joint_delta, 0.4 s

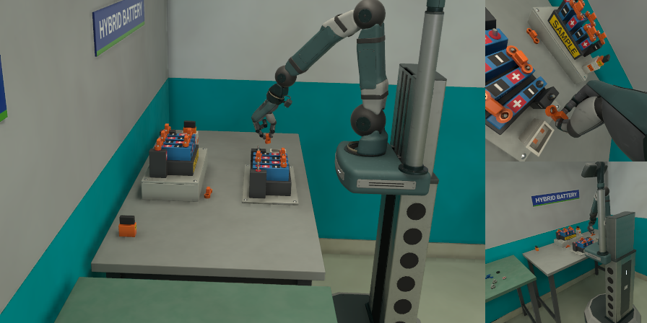R joints 26 -1 137 19 -29, 389 -164 147, -26 -20 -94, 97 -4 -26, 2, tips 15 35 123, 16 58 125, 7 45 63. Torso joints 582. Base. Camera 431 1874 798, 2 -94 -35, -100 -3 3

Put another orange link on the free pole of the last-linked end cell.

R418478506478574498t501506499i501494498m500500500
